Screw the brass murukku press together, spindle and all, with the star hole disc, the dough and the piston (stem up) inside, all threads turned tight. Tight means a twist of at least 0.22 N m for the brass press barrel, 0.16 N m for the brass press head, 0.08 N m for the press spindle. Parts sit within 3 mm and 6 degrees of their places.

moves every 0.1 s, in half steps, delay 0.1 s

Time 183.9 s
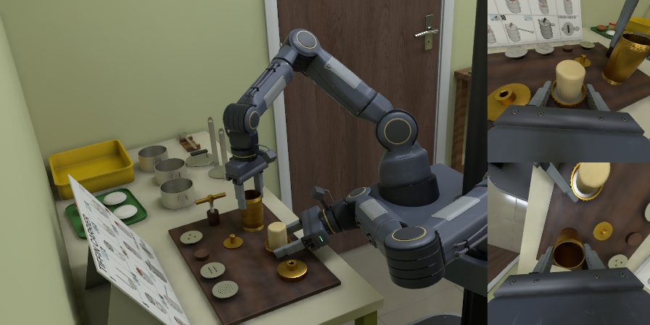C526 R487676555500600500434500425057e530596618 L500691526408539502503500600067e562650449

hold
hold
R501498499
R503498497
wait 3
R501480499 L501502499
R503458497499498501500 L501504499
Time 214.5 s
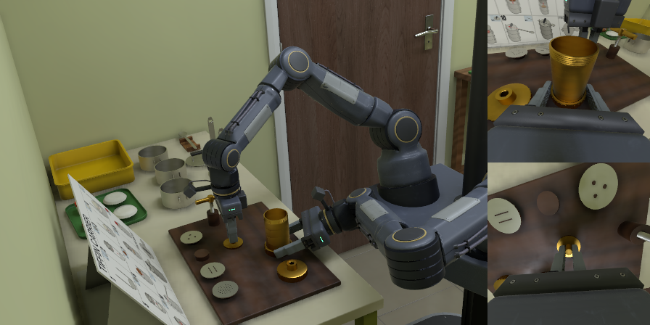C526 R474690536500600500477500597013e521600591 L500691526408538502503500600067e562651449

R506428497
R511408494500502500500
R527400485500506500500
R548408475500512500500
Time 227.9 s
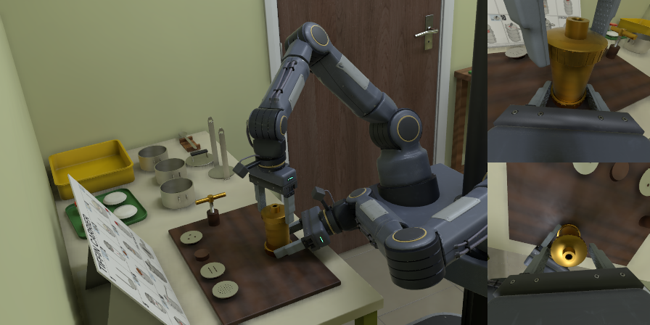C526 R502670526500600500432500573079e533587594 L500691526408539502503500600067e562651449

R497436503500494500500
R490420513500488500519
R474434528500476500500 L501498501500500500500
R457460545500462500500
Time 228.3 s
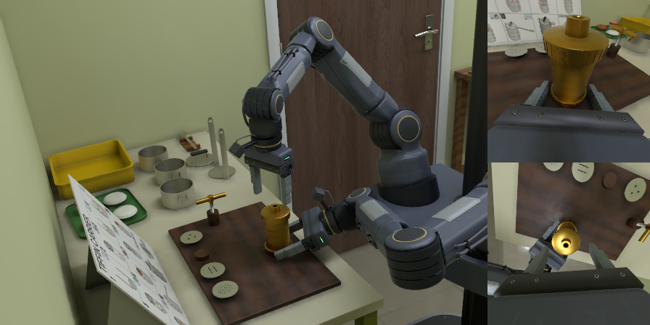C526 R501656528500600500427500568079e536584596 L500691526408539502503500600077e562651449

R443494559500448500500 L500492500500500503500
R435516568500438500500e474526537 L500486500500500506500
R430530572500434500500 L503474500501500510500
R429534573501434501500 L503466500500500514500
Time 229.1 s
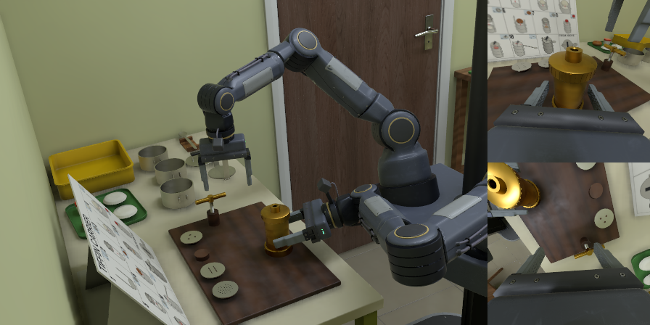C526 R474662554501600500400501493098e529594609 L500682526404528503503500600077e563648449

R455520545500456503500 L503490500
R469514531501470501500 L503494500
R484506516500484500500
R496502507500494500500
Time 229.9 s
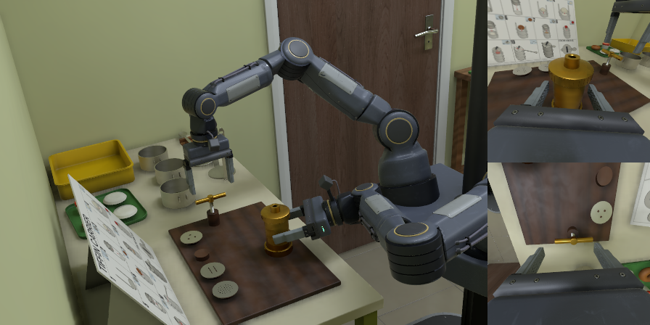C526 R463668566500600500409500458098e524600613 L500679526403525503503500600077e562648449

hold
L503498500
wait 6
R497506492 L503496500500500500468
R493516484500502500500
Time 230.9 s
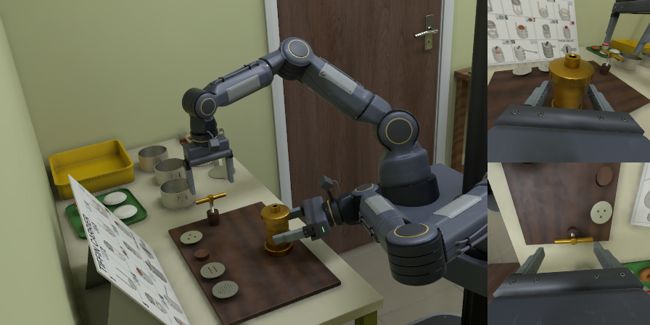C526 R463668566500600500409500458098e524600613 L500679526403524503503500600077e562648449

R494526483500504500500
R496532487e484520496
R500532494e487518501
R501526499500502503475e492512503
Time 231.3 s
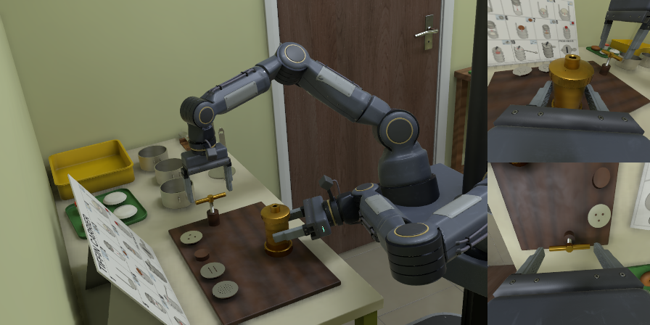C526 R461673562501600500409501460098e521603611 L500679526403524503503500600057e562648449

R503514500
R503504500500500500500
hold
hold
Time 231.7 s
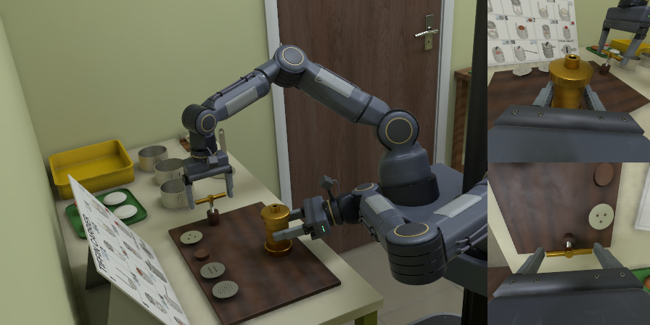C526 R461677563500600500408500460093e521605612 L500679526403524503503500600057e562648449

hold
hold
hold
R503482500 L501502499
R503462500 L501504499
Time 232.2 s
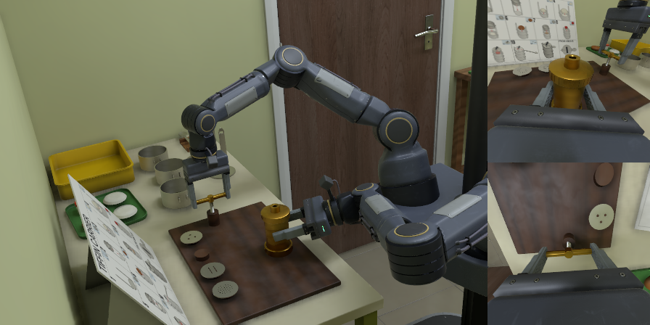C526 R461677562500600500408500460083e521605612 L500679526403524503503500600057e562648449

R503438497
R507428493500496500500
R523434480500488500500
R541448465500476500500
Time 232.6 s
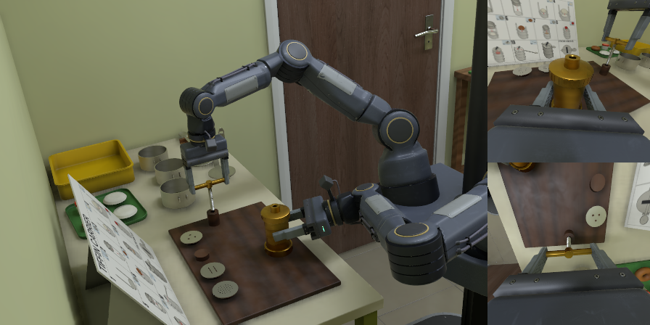C526 R462664562500600500409500458083e523601611 L500679526403524503503500600057e562648449

R558454451500466500500
R569454439500460500500
R574454438500458500500
R575456437500456500500e511484486
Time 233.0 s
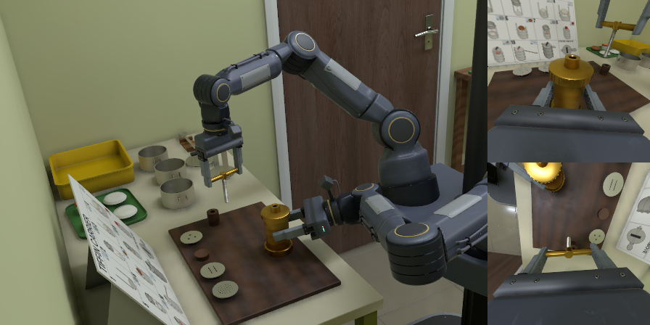C526 R474655551500600500423500437083e527595609 L500679526403524503503500600057e562648449

R575456437500456500500
R572456437500458500500
R572454437500458500500
R569456439500458500500
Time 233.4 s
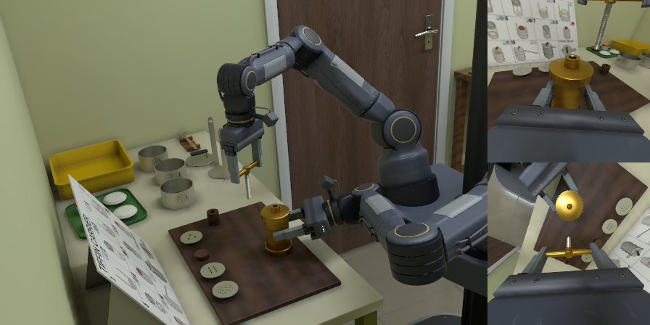C526 R489646537499600500447500415083e530591605 L500679526403524503503500600057e562648449

R561464448500464500500
R551474458500472500500
R533494473500482497500
R517510486499490499500
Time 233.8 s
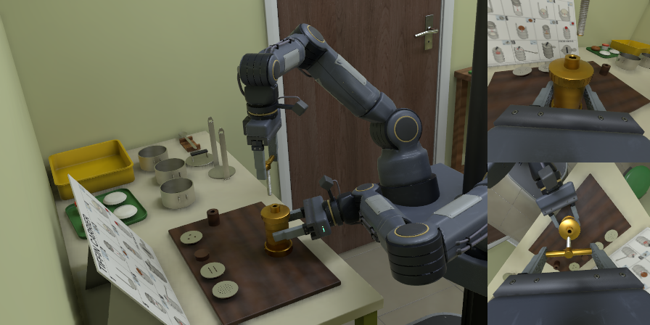C526 R501639527499600500469500405083e531589599 L500679526403524503503500600057e562648449

R507512496
R503506500
hold
hold
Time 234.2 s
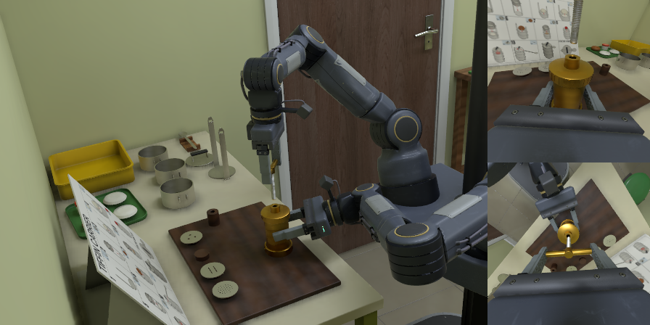C526 R502642526500600500471500404083e531589599 L500679526403524503503500600057e562648449

R503498500
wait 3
R501508501
R501518501
R501520501
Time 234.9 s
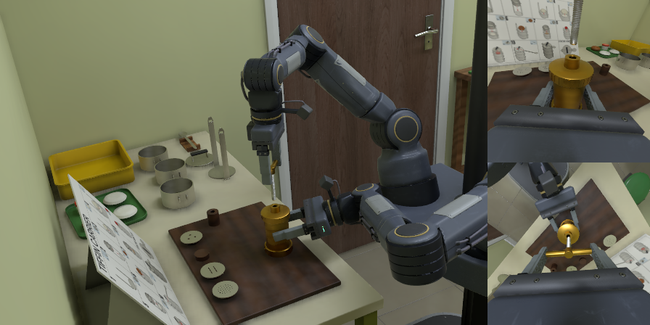C526 R503643526500600500471500404083e531589599 L500679526403524503503500600057e562648449

R501518501
R501516501
R503514500500504500500
R503508500500524500500e496504499
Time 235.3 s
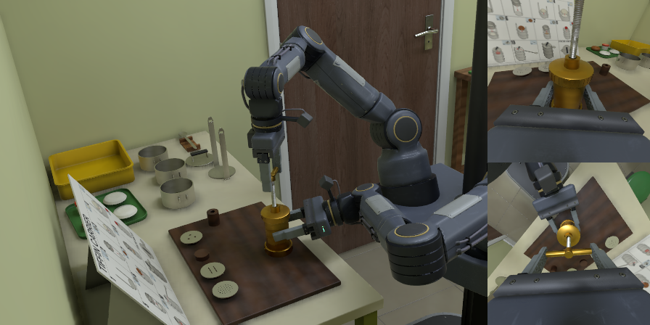C526 R502647526500600500471500404083e530590600 L500679526403524503503500600057e562648449

R503502500500548500500
R501502501500570500500
R501502501500584500500
R501502501500590500500
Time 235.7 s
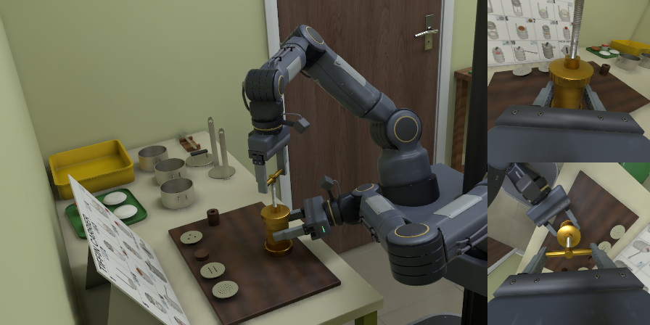C526 R503648526500600500443500418083e531589599 L500679526403524503503500600057e562648449

R501502501500594500500
R501502501500592500500
R501502501500590500500e510492493
R503502503500590500500
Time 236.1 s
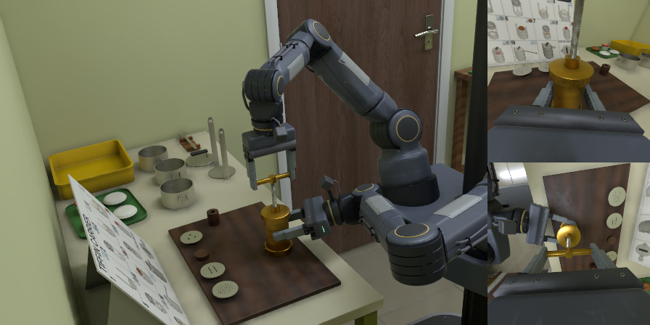C526 R502648526500600500404500471083e535586597 L500679526403524503503500600057e562648449

R503502503500592500500
R503502503500590500500
R503502503500590500500
R504502501500576500500
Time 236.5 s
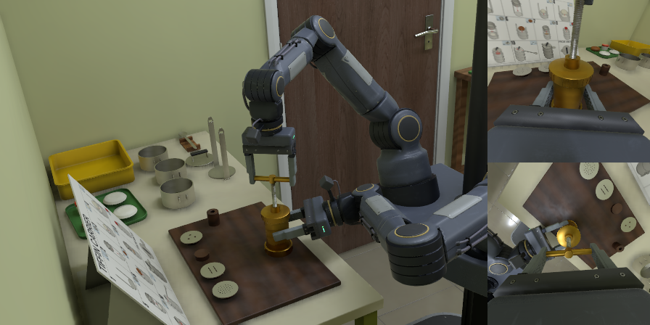C526 R502648526500600500404500528083e538583596 L500679526403524503503500600057e562648449

R504502501500558500500
R504502501500534500500
hold
hold
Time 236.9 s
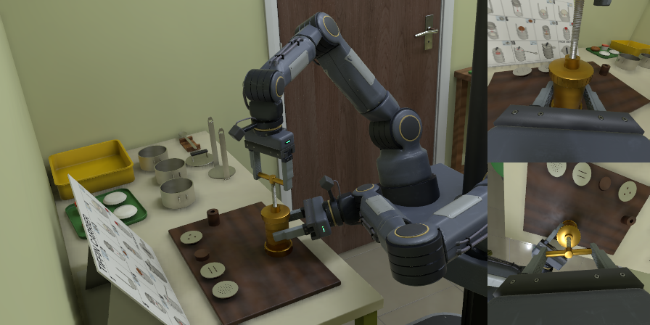C526 R502648526500600500431500572083e540582594 L500679526403523503503500600057e562648449

R504502501501500499510
hold
hold
hold
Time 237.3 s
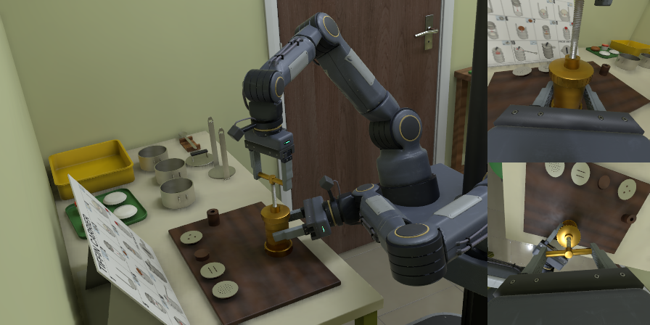C526 R502648526500600500431500573090e540582594 L500679526403524503503500600057e562648449

R503500503
R516504516
R524508530
R511504534
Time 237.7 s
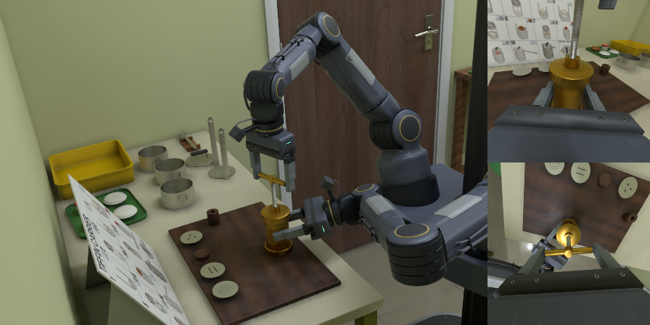C526 R504649527500600501431500573093e541581595 L500679526403524503503500600057e562648449

R489500525
R479500501e483512497
R476500476
R463500463
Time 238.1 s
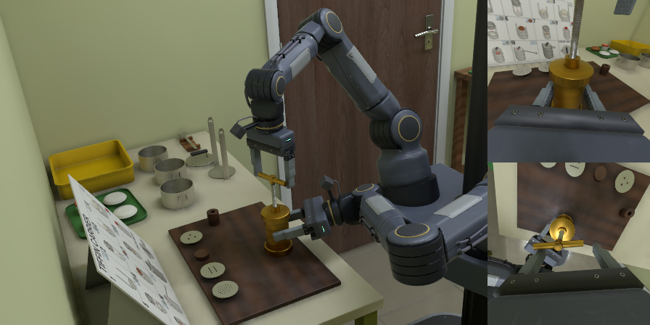C526 R503650532500600500431500573093e541581599 L500679526403524503503500600057e563648448

R449500466
R431500493499502501500
R424500528
R446500565
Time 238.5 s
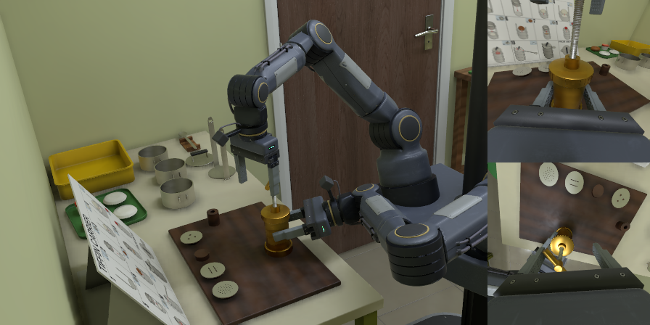C526 R492650526500600500432500573094e534586592 L500679526403524503503500600057e562648449

R483500585
R529500584501502501500
R566500561
R586498519500502500500
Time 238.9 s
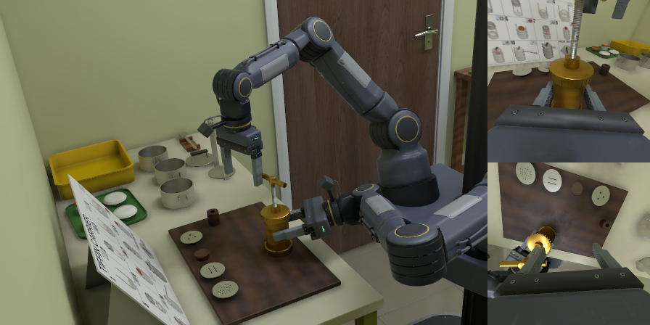C526 R487650541500600500432500574094e538584601 L500679526403524503503500600057e563648448

R586498476
R558500437e492500477
R526500412
R475502418
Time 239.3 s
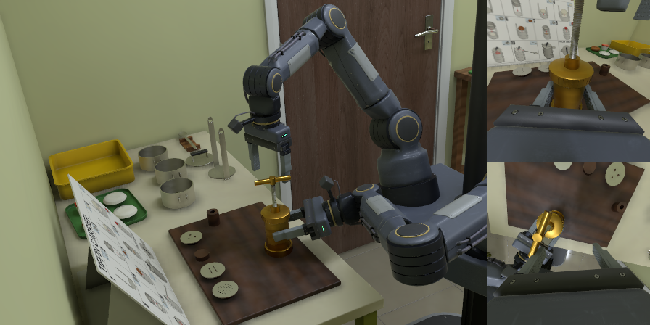C526 R503650538500600500433500574093e545579603 L500679526403524503503500600057e563648448

R439500439500502500500
R419500484
R422500527
R443500568499502501500
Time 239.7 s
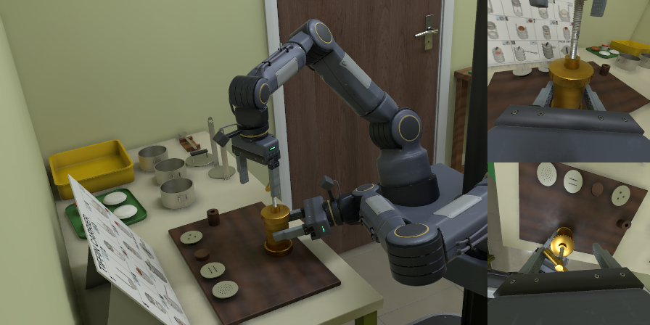C526 R494651526500600500434500575094e534586592 L500679526403524503503500600057e562648449

R481500586
R528500582500502500500
R566500561
R585498517
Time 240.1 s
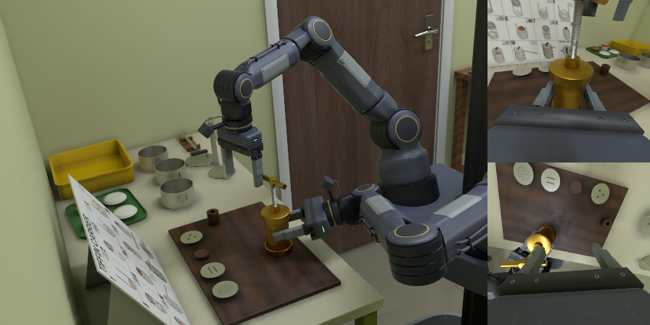C526 R487651542500600500435500576094e538584601 L500679526403524503503500600057e563648448

R585498475e528484509
R560500435500502500500
R523500415
R476500416
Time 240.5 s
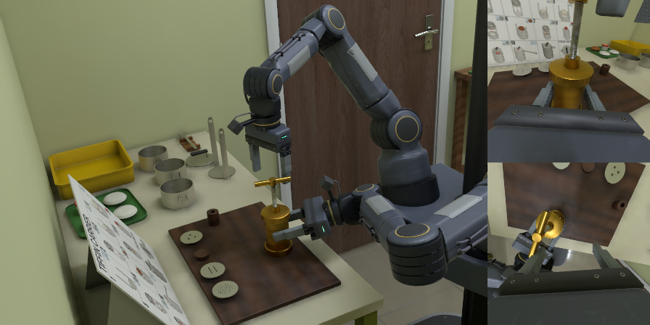C526 R503651539500600500435500576093e544580604 L500679526403524503503500600057e563648448

R439500439
R418502483500502500500
R419502527
R446500568
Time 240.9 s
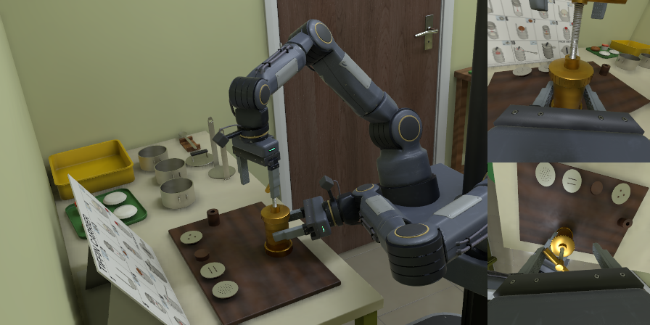C526 R495651526500600500435500576094e534586592 L500679526403524503503500600057e562648449

R483498588
R528498585
R565500560500502500500e554468560
R585500517
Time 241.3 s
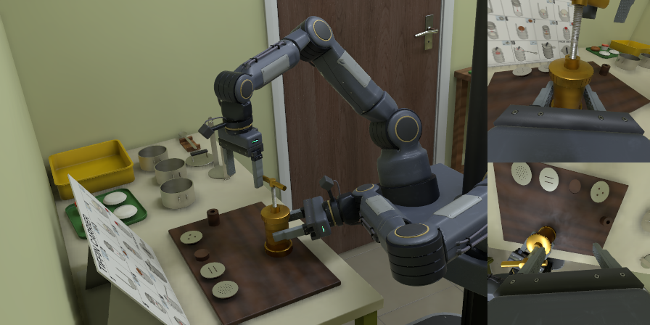C526 R487652542500600500436500577094e538584602 L500679526403524503503500600057e563648448

R588500475
R562500435500502500500
R530500417
R509500441
